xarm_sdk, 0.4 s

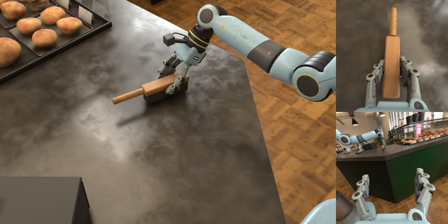R 474 -357 74, 34 94 -7, 93 -35 -13, 104. L 607 389 36, 18 59 -79, 96 -28 0, 35. Camera -24 981 826, 50 -48 -72, -70 -72 -1
right.set_servo_cartesian([474.0, -356.7, 74.1, -119.2, -81.6, 8.9])
right.set_gripper_position(850)
left.set_servo_cartesian([607.4, 388.6, 36.3, 179.8, -38.2, 73.6])
left.set_gripper_position(286)

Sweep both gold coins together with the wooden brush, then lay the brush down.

right.set_servo_cartesian([473.6, -356.2, 74.6, -119.2, -81.7, 9.0])
left.set_servo_cartesian([642.8, 466.4, 49.9, 179.5, -38.5, 60.9])
left.set_gripper_position(0)
